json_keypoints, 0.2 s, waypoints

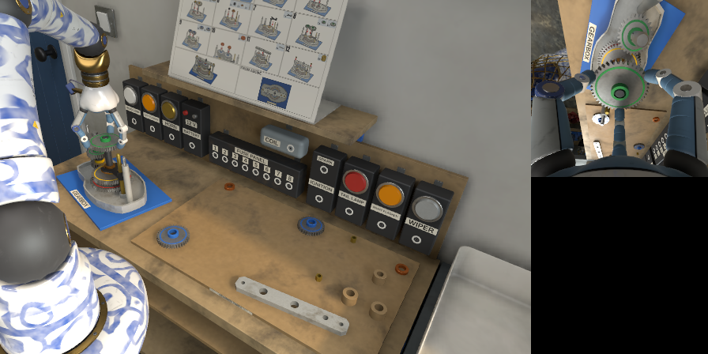R 454 355 166, 0 0 -100, 92 -39 0, 76, tips 0 -46 146, 41 23 146, -38 22 147. Base. Camera -122 -467 685, 72 43 -55, 54 -84 7
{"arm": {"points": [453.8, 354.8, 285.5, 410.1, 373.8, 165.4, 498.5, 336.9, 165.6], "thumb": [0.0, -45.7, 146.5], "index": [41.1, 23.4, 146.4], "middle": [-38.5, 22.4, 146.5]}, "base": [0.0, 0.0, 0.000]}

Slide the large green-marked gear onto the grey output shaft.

{"arm": {"points": [453.2, 354.1, 259.2, 416.4, 370.4, 139.1, 491.2, 339.1, 139.3], "thumb": [0.0, -29.1, 143.5], "index": [18.9, 11.0, 141.4], "middle": [-16.7, 11.1, 141.2]}, "base": [0.1, -0.2, 0.000]}
